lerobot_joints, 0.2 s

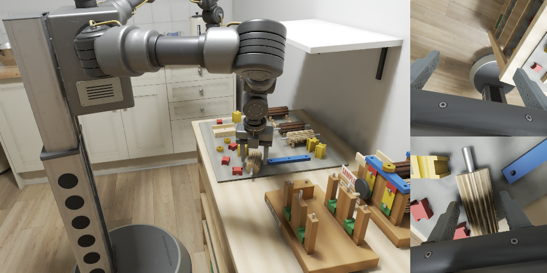R joints 96 42 -124 112 -51 -8 -81, 477 -273 40, 8 13 -99, 84 -54 -1, 60. L joints 118 34 -125 97 -70 21 149, 552 310 220, 0 0 -100, 0 -100 0, 110. Torso joints 741. Base. Camera 85 -1048 575, 25 85 -46, 95 -31 -5
{"right_j1.pos": 96.2, "right_j2.pos": 41.6, "right_j3.pos": -124.5, "right_j4.pos": 111.9, "right_j5.pos": -51.2, "right_j6.pos": -7.6, "right_j7.pos": -81.0, "right_grip.pos": 54, "left_j1.pos": 118.2, "left_j2.pos": 34.3, "left_j3.pos": -124.7, "left_j4.pos": 96.7, "left_j5.pos": -69.6, "left_j6.pos": 20.8, "left_j7.pos": 149.0, "left_grip.pos": 100, "t1.pos": 741.3, "forward.pos": 0.0, "left.pos": 0.0, "turn_left.pos": 0.0}

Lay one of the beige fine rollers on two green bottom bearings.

{"right_j1.pos": 97.3, "right_j2.pos": 34.9, "right_j3.pos": -125.4, "right_j4.pos": 108.4, "right_j5.pos": -58.1, "right_j6.pos": -3.5, "right_j7.pos": -76.5, "right_grip.pos": 54, "left_j1.pos": 118.3, "left_j2.pos": 34.3, "left_j3.pos": -124.7, "left_j4.pos": 96.8, "left_j5.pos": -69.6, "left_j6.pos": 20.8, "left_j7.pos": 149.1, "left_grip.pos": 100, "t1.pos": 741.3, "forward.pos": 0.0, "left.pos": 0.0, "turn_left.pos": 0.0}
